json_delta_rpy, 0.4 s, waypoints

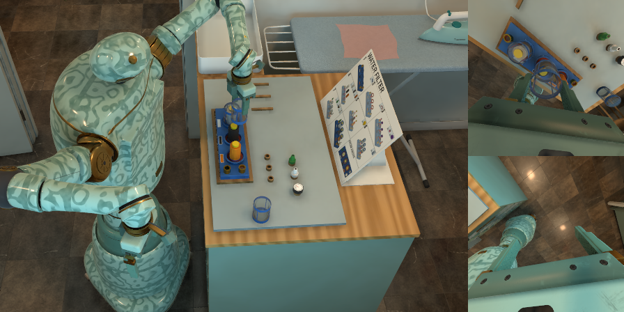R 306 -456 1232, 0 0 -100, 0 -100 0, 110. L 362 239 1096, 0 1 -100, 72 -70 -1, 56. Base. Camera 673 -1069 2427, -15 62 -77, 96 27 3

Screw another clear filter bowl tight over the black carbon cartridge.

{"right": {"position": {"x": 0.1, "y": 0.3, "z": 0.1}, "rotation": {"roll": 0.0, "pitch": -0.1, "yaw": 0.0}}, "left": {"position": {"x": -14.4, "y": -8.1, "z": -56.7}, "rotation": {"roll": -0.3, "pitch": 0.2, "yaw": 15.2}, "grip": 0.48}, "base": {"forward": 0.0, "left": -0.1, "turn_left": 0.0}}
